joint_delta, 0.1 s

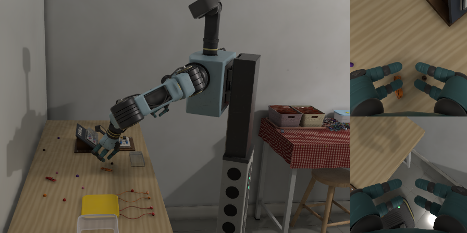R joints 54 89 -84 126 -136 58 -12, 411 -391 83, 38 -17 -91, -42 -91 0, 21, tips 19 -19 109, 19 18 109, -19 18 109, -19 -18 109. L joints 62 54 -97 115 -142 58 -27, 456 166 32, 41 -10 -91, -24 -97 0, 21, tips 19 19 109, 19 -18 109, -19 -19 109, -19 18 109. Torso joints 743. Base. Camera -306 1766 765, 26 -92 -29, -96 -28 6

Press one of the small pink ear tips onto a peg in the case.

R500499500500500501500500t500500500i500500500m500500500r500499500 L495636504505538424436499t500499500i500500500m500500500r500500500
